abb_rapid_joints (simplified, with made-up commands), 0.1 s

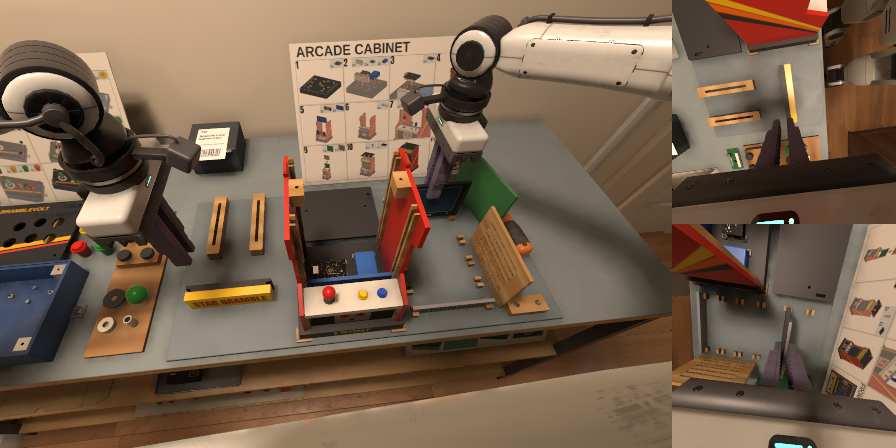R joints 94 42 -105 83 96 -80 -48, 520 -254 107, -4 1 -100, 100 -3 -4, 12. L joints 108 45 -112 115 -82 76 -26, 408 187 152, 0 0 -100, -100 3 0, 12. Torso joints 390. Base. Head -8 54. Camera 144 -11 549, 58 -8 -81, -14 -99 0
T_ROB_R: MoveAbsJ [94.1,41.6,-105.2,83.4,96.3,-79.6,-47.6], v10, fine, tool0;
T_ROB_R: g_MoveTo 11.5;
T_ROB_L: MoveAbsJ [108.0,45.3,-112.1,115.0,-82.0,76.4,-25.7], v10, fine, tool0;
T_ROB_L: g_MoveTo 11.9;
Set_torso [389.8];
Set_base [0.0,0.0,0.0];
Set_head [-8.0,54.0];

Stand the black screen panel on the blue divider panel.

T_ROB_R: MoveAbsJ [100.2,41.7,-104.0,85.4,100.5,-85.6,-46.4], v400, fine, tool0;
T_ROB_R: g_MoveTo 0.3;
T_ROB_L: MoveAbsJ [108.2,45.4,-111.9,114.9,-81.6,76.7,-25.9], v10, fine, tool0;
Set_torso [387.2];
